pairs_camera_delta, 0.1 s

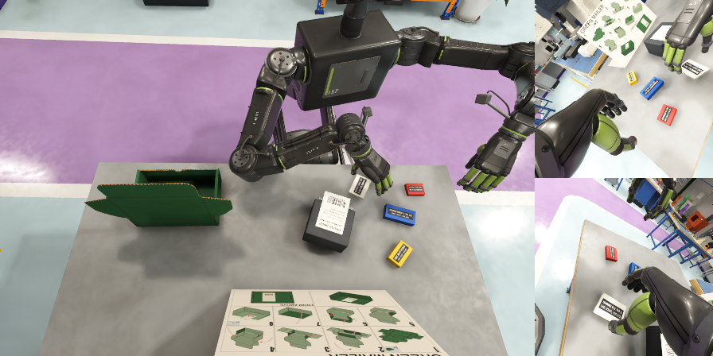R 308 0 903, 0 47 88, 88 42 -22, 73, tips 15 3 124, 21 91 125, 4 90 125, -13 91 122, -27 93 108. L 549 -10 812, -2 47 88, 53 -74 40, 51, tips 15 -14 124, 21 -80 125, 4 -80 125, -13 -80 121, -28 -83 109. Base. Camera 1657, 2 -46 -89

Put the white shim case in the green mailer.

R: position x=-2 y=+4 z=+8 rotation rx=+0.0 ry=+0.2 rz=+0.1 grip=-2 thumb thumb_x=+0 thumb_y=+2 thumb_z=+0 index index_x=+0 index_y=-2 index_z=+0 middle middle_x=+0 middle_y=-2 middle_z=+0 ring ring_x=+0 ring_y=-2 ring_z=+0 little little_x=+0 little_y=-2 little_z=+0 | L: position x=+0 y=+0 z=+0 grip=+1 thumb thumb_x=+0 thumb_y=+0 thumb_z=+0 index index_x=+0 index_y=+0 index_z=+0 middle middle_x=+0 middle_y=+0 middle_z=+0 ring ring_x=+0 ring_y=+0 ring_z=+0 little little_x=+0 little_y=+0 little_z=+0 | base forward=+0 left=+0 turn_left=+0.0
